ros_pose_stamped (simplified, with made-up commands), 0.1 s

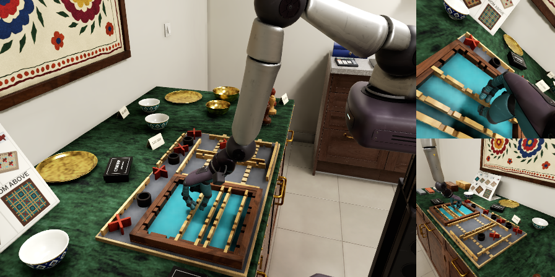R 519 185 53, 2 0 -100, 100 0 2, 10, tips 15 33 124, 23 57 124, 6 58 124, -10 40 65, -21 39 59. Base. Camera 256 861 643, 28 -84 -46, -95 -32 -1
pose: {position: {x: 0.5192, y: 0.1850, z: 0.0534}, orientation: {x: 0.706, y: 0.708, z: 0.010, w: 0.007}}
gripper: {position: 0.0096}
thumb: {thumb_x: 0.0148, thumb_y: 0.0330, thumb_z: 0.1241}
index: {index_x: 0.0230, index_y: 0.0568, index_z: 0.1237}
middle: {middle_x: 0.0063, middle_y: 0.0585, middle_z: 0.1238}
ring: {ring_x: -0.0100, ring_y: 0.0405, ring_z: 0.0649}
little: {little_x: -0.0214, little_y: 0.0389, little_z: 0.0587}
base: {forward: 0.0000, left: 0.0000, turn_left: 0.000}

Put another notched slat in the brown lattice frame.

pose: {position: {x: 0.5139, y: 0.1820, z: 0.0570}, orientation: {x: 0.706, y: 0.709, z: 0.000, w: 0.000}}
gripper: {position: 0.0198}
thumb: {thumb_x: 0.0149, thumb_y: 0.0331, thumb_z: 0.1241}
index: {index_x: 0.0254, index_y: 0.0690, index_z: 0.1274}
middle: {middle_x: 0.0070, middle_y: 0.0660, middle_z: 0.1274}
ring: {ring_x: -0.0102, ring_y: 0.0398, ring_z: 0.0647}
little: {little_x: -0.0204, little_y: 0.0387, little_z: 0.0579}
base: {forward: 0.0000, left: 0.0002, turn_left: 0.000}
